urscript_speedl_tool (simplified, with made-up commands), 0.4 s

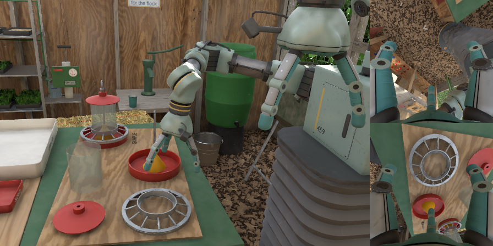R -23 438 785, -14 99 -6, -95 -12 27, 142, tips 0 -82 147, 71 41 146, -71 41 147. L 183 149 442, 0 100 0, -15 0 99, 142, tips 0 82 147, 71 -41 147, -71 -41 147. Base. Camera 616, 2 37 93, 100 -5 0

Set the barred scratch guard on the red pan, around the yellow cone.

right: speedl(in_tool([-0.013, -0.023, 0.151, -0.02, 0.00, -1.16]), a=5)
right: rq_move(0)
right: set_thumb([0.000, 0.000, 0.000])
right: set_index([0.000, 0.000, 0.000])
right: set_middle([0.000, 0.000, 0.000])
left: speedl(in_tool([0.000, 0.000, 0.000, 0.00, 0.00, 0.00]), a=5)
left: rq_move(0)
left: set_thumb([0.000, 0.000, 0.000])
left: set_index([0.000, 0.000, 0.000])
left: set_middle([0.000, 0.000, 0.000])
set_base([0.000, 0.000, 0.000])
